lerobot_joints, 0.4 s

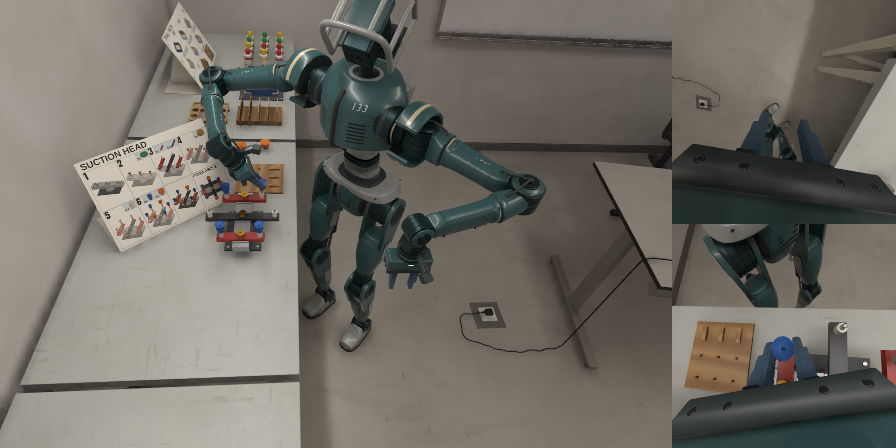R joints 68 58 -86 115 -72 85 82, 289 -185 993, -50 27 -82, 48 88 0, 24. L joints 97 94 -103 123 -94 85 -104, 322 413 1042, 1 0 -100, 73 -68 1, 40. Torso joints 505. Base. Camera 990 694 1970, -55 -43 -72, -67 74 7
{"right_j1.pos": 67.8, "right_j2.pos": 58.0, "right_j3.pos": -85.8, "right_j4.pos": 114.8, "right_j5.pos": -71.9, "right_j6.pos": 85.3, "right_j7.pos": 81.7, "right_grip.pos": 22, "left_j1.pos": 96.9, "left_j2.pos": 94.1, "left_j3.pos": -102.6, "left_j4.pos": 122.8, "left_j5.pos": -93.8, "left_j6.pos": 84.9, "left_j7.pos": -104.3, "left_grip.pos": 37, "t1.pos": 504.8, "forward.pos": 0.0, "left.pos": 0.0, "turn_left.pos": 0.0}

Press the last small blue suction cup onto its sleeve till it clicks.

{"right_j1.pos": 67.6, "right_j2.pos": 58.4, "right_j3.pos": -85.9, "right_j4.pos": 114.9, "right_j5.pos": -72.2, "right_j6.pos": 85.1, "right_j7.pos": 81.3, "right_grip.pos": 12, "left_j1.pos": 96.9, "left_j2.pos": 94.1, "left_j3.pos": -102.6, "left_j4.pos": 122.8, "left_j5.pos": -93.8, "left_j6.pos": 84.9, "left_j7.pos": -104.3, "left_grip.pos": 37, "t1.pos": 504.8, "forward.pos": 0.1, "left.pos": -0.1, "turn_left.pos": 0.0}
